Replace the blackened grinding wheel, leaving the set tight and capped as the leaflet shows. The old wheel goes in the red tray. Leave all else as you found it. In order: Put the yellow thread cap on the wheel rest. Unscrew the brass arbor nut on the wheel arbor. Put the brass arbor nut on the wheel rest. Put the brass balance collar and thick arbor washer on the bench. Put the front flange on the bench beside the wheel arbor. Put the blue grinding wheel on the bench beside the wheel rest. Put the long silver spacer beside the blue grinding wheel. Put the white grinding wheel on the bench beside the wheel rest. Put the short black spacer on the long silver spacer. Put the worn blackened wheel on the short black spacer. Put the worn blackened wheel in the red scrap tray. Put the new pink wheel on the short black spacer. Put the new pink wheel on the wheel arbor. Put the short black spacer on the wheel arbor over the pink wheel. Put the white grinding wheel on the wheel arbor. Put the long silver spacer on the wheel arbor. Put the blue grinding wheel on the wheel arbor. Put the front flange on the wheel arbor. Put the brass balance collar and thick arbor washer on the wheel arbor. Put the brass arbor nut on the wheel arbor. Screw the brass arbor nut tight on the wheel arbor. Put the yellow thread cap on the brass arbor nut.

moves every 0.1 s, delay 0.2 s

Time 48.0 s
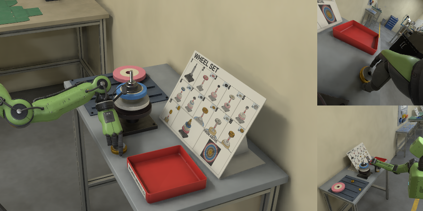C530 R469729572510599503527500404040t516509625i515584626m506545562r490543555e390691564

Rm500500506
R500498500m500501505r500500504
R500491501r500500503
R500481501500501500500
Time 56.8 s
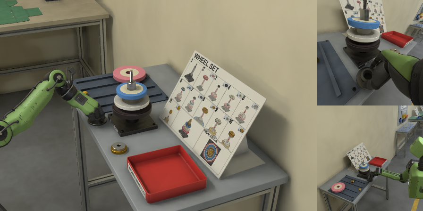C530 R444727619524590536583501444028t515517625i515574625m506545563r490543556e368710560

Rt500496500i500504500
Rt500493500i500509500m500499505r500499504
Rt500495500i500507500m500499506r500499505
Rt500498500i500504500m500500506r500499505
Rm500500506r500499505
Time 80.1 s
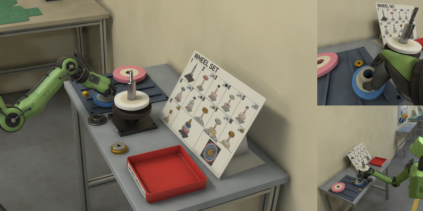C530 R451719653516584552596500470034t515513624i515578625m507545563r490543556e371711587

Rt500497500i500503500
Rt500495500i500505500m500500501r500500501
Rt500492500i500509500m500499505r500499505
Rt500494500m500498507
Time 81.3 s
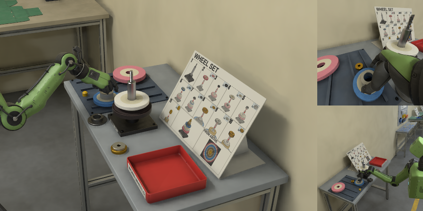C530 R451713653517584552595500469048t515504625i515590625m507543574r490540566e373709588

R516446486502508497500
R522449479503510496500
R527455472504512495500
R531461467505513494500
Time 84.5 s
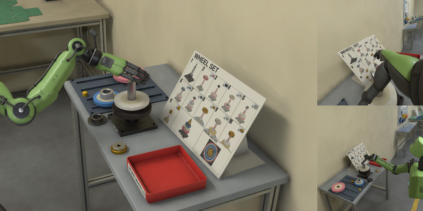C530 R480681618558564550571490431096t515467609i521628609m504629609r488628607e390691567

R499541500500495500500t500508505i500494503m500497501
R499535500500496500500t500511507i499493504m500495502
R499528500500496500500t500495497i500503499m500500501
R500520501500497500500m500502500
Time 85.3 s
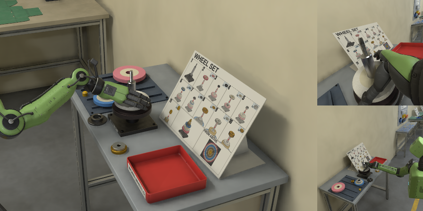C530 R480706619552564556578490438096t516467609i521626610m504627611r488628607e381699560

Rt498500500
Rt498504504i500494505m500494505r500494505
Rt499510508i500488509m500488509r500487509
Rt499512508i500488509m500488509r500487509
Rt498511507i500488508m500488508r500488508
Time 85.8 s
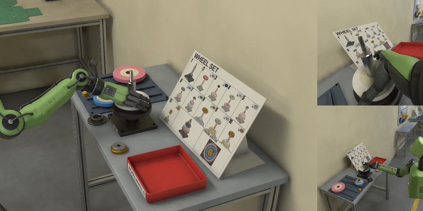C530 R480706619552564556578490438096t517468610i521624612m504624613r488625610e381699560

Rt498509505i500495503m500501498r500501499
Rt497502502i500499500m500496500r500498501
Rt497503501i500496501m500494501r500495502
Rt498510504i500491503m500489504r500495502
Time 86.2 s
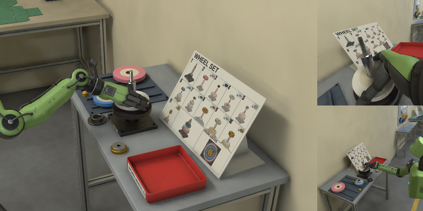C530 R480706619552564556578490438096t518474616i521611621m504620618r487618615e381699560

Rt499516506i500488504m500488504r500494502
Rr500495502
Rt498520506i499491503m500484505
Rt498520506i499491503r501496502
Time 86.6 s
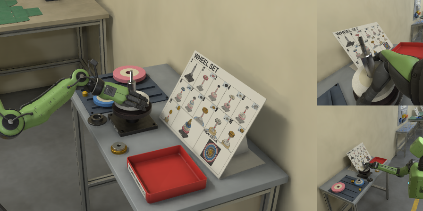C530 R480706618552564556578490439096t518476617i522605623m504617619r487616616e381699560

Rt497523507i498491504m501480507r502495502
Rt496520506i498493503m501480506r502494502
Rt496519506i498495502m501481505
Rt497517505i499499500m501484504r502496502
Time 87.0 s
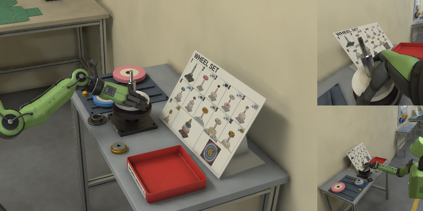C530 R480706618553564556578490439096t518478618i522600626m503617622r487616617e381699559

Rt497514504i499502499r501494502
Rt496512504i499503499m502485504r501496502
Rt496508502i499504499m502486503
Rt495505501i499504499
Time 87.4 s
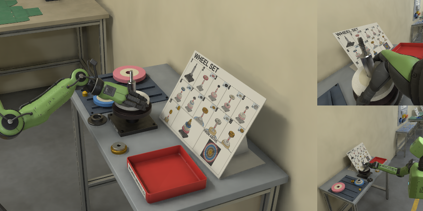C530 R480705618553564556578490439096t518478618i521601626m503618622r487616617e381699559

Rt495503500m501487503
R501501501r501494502
R500499501t496508503i499499501m501486504r501493502
R500497501t496514505i499495502m501484504
R499494501501500499500t496518506i499493502m501482504
R499493501t497516505i500497501m501485503r501495502
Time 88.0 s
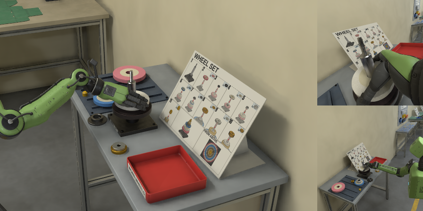C530 R480705618553564556578490438096t518477617i521604625m504617622r487615617e381699559

R498492500501500499500t498511504i500502500m501487503r501496502
R498489500t498508503i500505499m502488503
R498487500500501499500t498505502i500504499
R499482500500502499500t497503501i501500500m502489503
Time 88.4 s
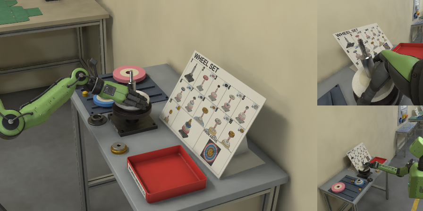C530 R480704618553563556578490438096t516477618i520601626m503617623r487616617e381698558

R499475501500503499500m501489502r500496501
R498468501500504500500t498503500i500499500
R498464501500504500500i500502499m501490502r500497501
R498463501500504500500r501498501
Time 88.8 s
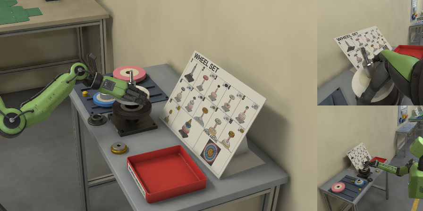C530 R480698618555563555576489436096t516475617i521602626m504617623r487615617e383697559

R499462501500504500500t500507503i500501500m501488503r501497501
R499462500500504500500t500514505i500495501m502485503r501494502
R499462500t501523507i499489502m502482503r501493502
R498461501500502499500t499521506i500491502
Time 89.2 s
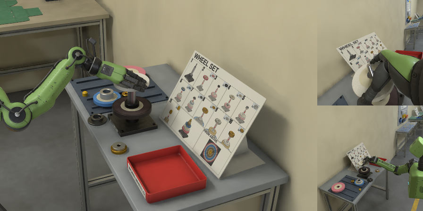C530 R480684618558563551572489431096t516477617i521600626m503617622r487616617e388693564

R497455503t498516504i500499500m502485503r502495502
R493455510500499500500t496510503i500505499m502486503r502496502
R484468525500494500500t496505501i499508498m502487503r502496502
R477489539500489500500t496502500i499507498r502494502
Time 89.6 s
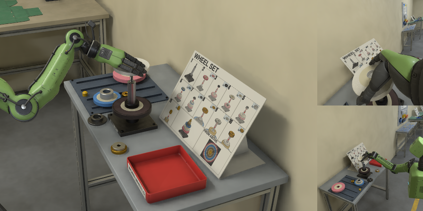C530 R479668618560562550570489429096t518479619i521594628m503618622r486616616e393688569

R474514544500487500500t497501500m502487504r501495502
R475530543500486500500i499500500m502488503r501494502
R474539542500485500500t499505502i500499501
R474539543500485500500i500501500
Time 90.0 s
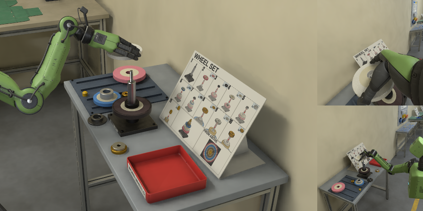C530 R471662632553563557578489438096t516477618i521600626m503618622r487616617e393689580

R474539543500485500500t500505502r501497501
R475539543500485500500t500504501i500502499m501490502
R475540543500486500500t500503501i500502500r501498501
R474540543501486500500i500503499
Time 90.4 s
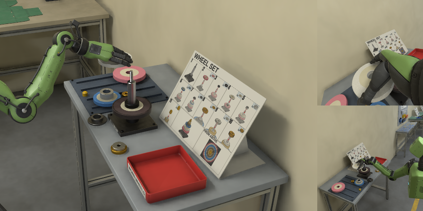C530 R461678650541563566589489456096t516476617i521600626m503617622r487615617e383701585

R473539543501487500500
R474539542500487500500t500502501
R474539542500488500500
R475539541500489500500i500501500
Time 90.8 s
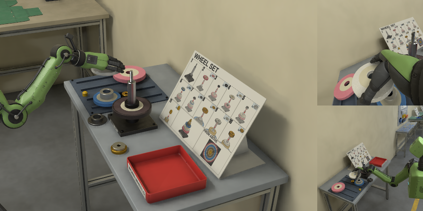C530 R450695667526562573596489475096t516476617i521603625m503617622r487616617e371710593

R476536540500490500500
R478532536500491500500
R482525527500494500500r500498501
R488516517500496500500t500506502i500497501r500497501
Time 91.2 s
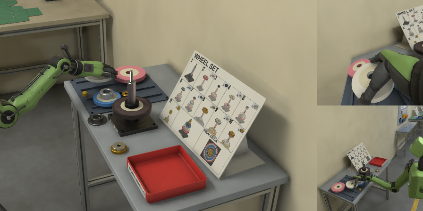C530 R440712685514563577599489491096t516475617i521604625m503616622r487615617e360714602

R495506507t500508503i500496501m501490503
R498500502t500509503
Rm501489503
Rt500506502i500501500m501489502
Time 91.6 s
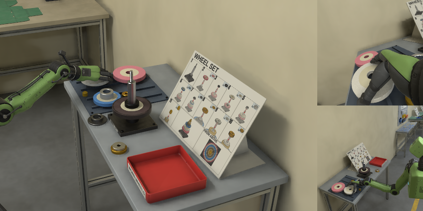C530 R435720693509563577599489497096t517476617i521602626m503616622r486615617e355715606

R500500500t499503501i500502500m501490503r501497501
R501506500499500501500t499502500i500502499m501490502
R501512499498500501500
R501512499t499507502i500499500m501489502r501497501
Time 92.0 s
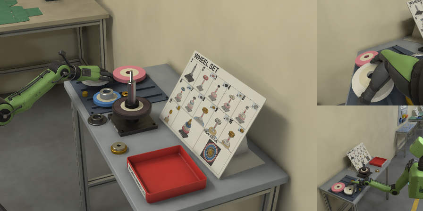C530 R435720693509563577599489497096t517477617i521602626m503617622r486616617e355715607

R500509499t499511504i500497501m502486503r501495502
Rt499516505i500495501m502484503r502494502
R499501499
Rt498514504i499498500m502486503
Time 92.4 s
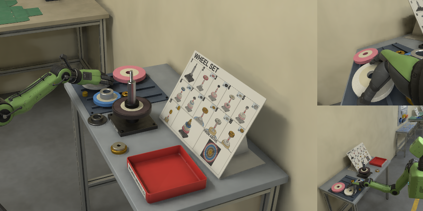C530 R435725693508564576599490497096t517478618i521597627m503617622r486616617e355715606

R500499500499500500500t497509502i499502499m502487503r502495502
Rt496505501i499504499m502487503r502495502
Rt496502500i499505499m502488503r502496502
R499500500t497502500i500502499m502492502r501497501
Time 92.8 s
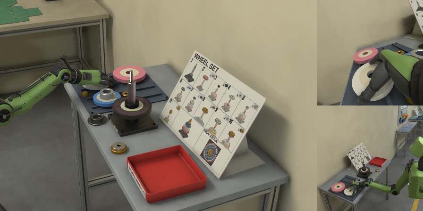C530 R435725693508564576599490498096t518480619i521597626m503619621r486617616e355715606

Rt501502501i500498501m500499501r500499500
Rt502501501m499502499r499502499
Rt501499500i500500501m499503498r500503498
Rt502498498i500502500m500503497r500504497
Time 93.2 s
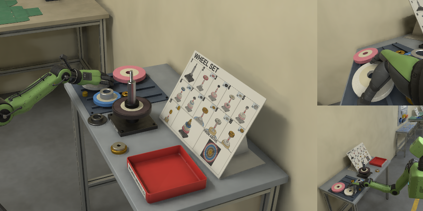C530 R435725693508564576599490498096t517478618i521600626m503619622r486617616e355715606

R500500499500500500500t501496497i500505498m500504496r500505496
Rt499490492i500523487m501508491r501510491
Rt496490492i500527484m501506492r501508493
Rt498496496i500519488m501503495
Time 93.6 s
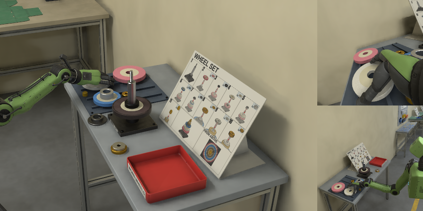C530 R435725693508564576599490498096t518474616i521603625m502624618r486622612e355715606

Rt499500499i500507494m501500499r500499500
R500497500m501499500
R500487500
R502475500
